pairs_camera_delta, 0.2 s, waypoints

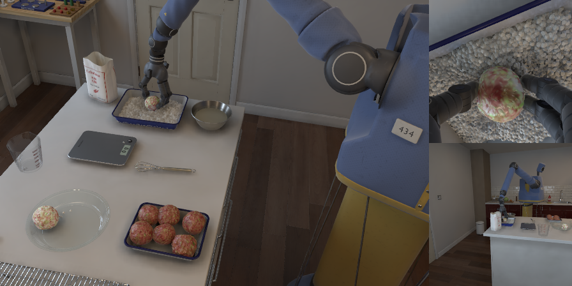R -264 -185 1710, -14 84 52, 84 38 -38, 51, tips 0 -37 177, 15 35 178, -15 38 178. Base. Camera 1890, 6 -78 -62

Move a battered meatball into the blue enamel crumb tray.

position x=+7 y=-2 z=+3 rotation rx=-6.7 ry=-2.4 rz=+4.0 grip=-15 thumb thumb_x=+0 thumb_y=+5 thumb_z=-1 index index_x=+0 index_y=-2 index_z=-1 middle middle_x=+0 middle_y=-4 middle_z=-1 | base forward=+0 left=+0 turn_left=+0.0
